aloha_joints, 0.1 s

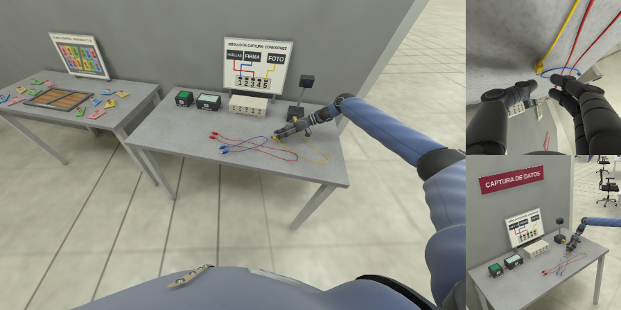R joints 60 45 -65 70 -63 29 -35, 893 -239 55, 6 81 -58, -85 35 40, 22, tips 0 -22 176, 15 22 178, -15 21 178. Torso joints 789. Base. Camera 135 -4 740, 64 4 -77, 5 -100 -1
[1.052, 0.789, -1.131, 1.227, -1.108, 0.512, -0.605, 0.14, 0.000, -0.022, 0.176, 0.015, 0.022, 0.178, -0.015, 0.021, 0.178, 0.789, 0.000, 0.000, 0.000]

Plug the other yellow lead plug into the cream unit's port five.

[1.043, 0.790, -1.132, 1.227, -1.102, 0.511, -0.610, 0.14, 0.000, -0.022, 0.176, 0.015, 0.022, 0.179, -0.015, 0.021, 0.178, 0.789, 0.000, 0.000, 0.000]
